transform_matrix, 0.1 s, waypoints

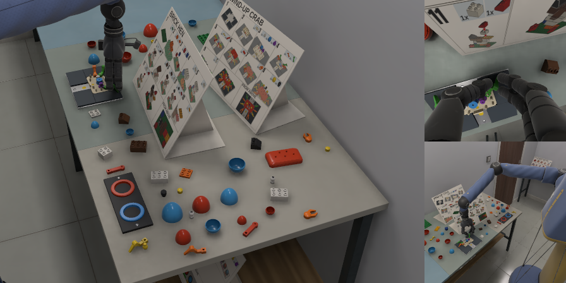R 782 55 844, -13 -5 -99, -68 -72 13, 10, tips 0 -17 177, 15 13 177, -15 17 178. Base. Camera -178 -1279 1999, 55 51 -66, 69 -73 1
matrix: 0.720 -0.681 -0.132 0.782 -0.691 -0.721 -0.054 0.055 -0.059 0.130 -0.990 0.844; gripper: 0.010; thumb: 0.000 -0.017 0.177; index: 0.015 0.013 0.177; middle: -0.015 0.017 0.178
base: 0.000 0.000 0.000

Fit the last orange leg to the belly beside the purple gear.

matrix: 0.710 -0.692 -0.130 0.782 -0.702 -0.710 -0.056 0.055 -0.053 0.131 -0.990 0.844; gripper: 0.013; thumb: 0.000 -0.019 0.177; index: 0.015 0.016 0.178; middle: -0.015 0.016 0.178
base: -0.001 0.000 0.000
